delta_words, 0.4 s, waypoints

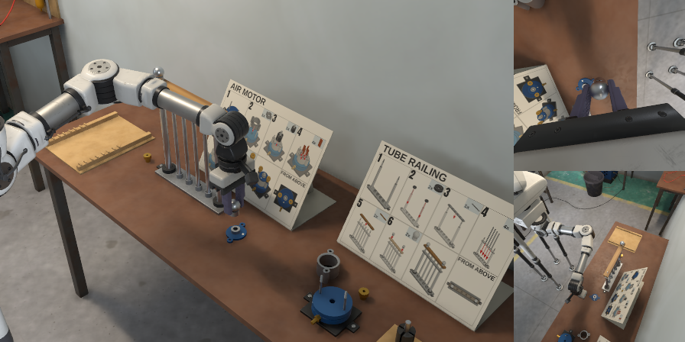R -61 945 1176, 1 100 0, -68 0 -74, 31. Base. Camera 1117, 0 58 81, 100 0 0

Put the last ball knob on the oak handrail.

R left 16 up 82 away 66 ccw 25 close 13
